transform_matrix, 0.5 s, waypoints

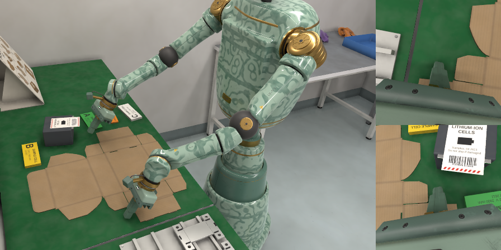R 642 -237 53, 58 2 -81, 11 -99 6, 0. L 645 229 15, 51 0 -86, -3 -100 -1, 0. Base. Camera 895 988 880, -43 -73 -54, -88 46 7
right matrix: 0.805 0.113 0.582 0.642 0.128 -0.992 0.015 -0.237 0.579 0.063 -0.813 0.053; gripper: 0.000
left matrix: 0.861 -0.034 0.508 0.645 -0.036 -0.999 -0.004 0.229 0.507 -0.015 -0.862 0.015; gripper: 0.000
base: 0.000 0.000 0.000

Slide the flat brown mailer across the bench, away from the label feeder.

right matrix: 0.865 -0.002 0.501 0.636 -0.003 -1.000 0.001 -0.244 0.501 -0.002 -0.865 0.022
left matrix: 0.861 -0.033 0.508 0.645 -0.036 -0.999 -0.004 0.229 0.508 -0.015 -0.861 0.015
